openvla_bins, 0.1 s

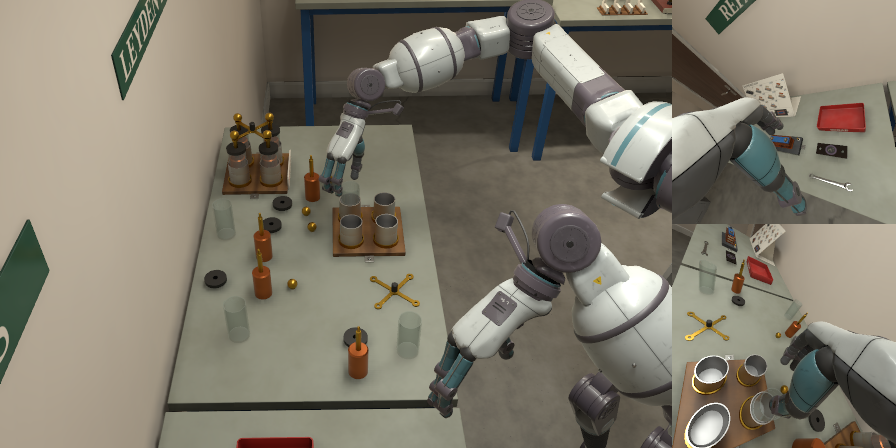R 24 -111 1791, 0 77 64, -59 52 -62, 61, tips 22 17 153, 30 99 155, 5 98 155. L 205 223 1030, 1 76 65, 79 -41 46, 119, tips 22 14 152, 30 -130 154, 6 -130 154. Base. Camera 1243, -1 -76 -65

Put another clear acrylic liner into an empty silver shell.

118 135 114 129 128 128 130 128 128 128 128 128 128 128 128 128 128 128 128 128 128 128 255 128 128 128 128 128 128 128 128 128 128 128 128
